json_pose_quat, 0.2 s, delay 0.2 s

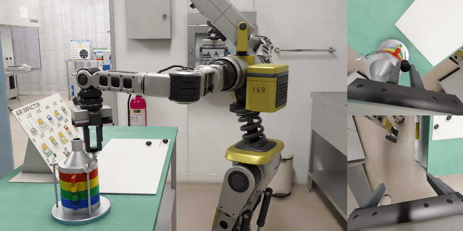R 329 -330 372, 0 0 -100, 79 61 0, 110. L 264 576 178, 0 0 -100, -47 -88 0, 24. Base. Camera -503 1298 496, 54 -82 -21, -84 -55 -1
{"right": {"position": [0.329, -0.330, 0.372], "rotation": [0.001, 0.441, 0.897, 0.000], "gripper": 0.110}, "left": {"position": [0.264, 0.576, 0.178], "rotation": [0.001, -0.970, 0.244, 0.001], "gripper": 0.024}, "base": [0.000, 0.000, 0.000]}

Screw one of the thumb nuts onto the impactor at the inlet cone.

{"right": {"position": [0.330, -0.330, 0.372]}, "left": {"position": [0.266, 0.575, 0.178], "rotation": [-0.004, -0.763, 0.646, 0.004], "gripper": 0.014}}
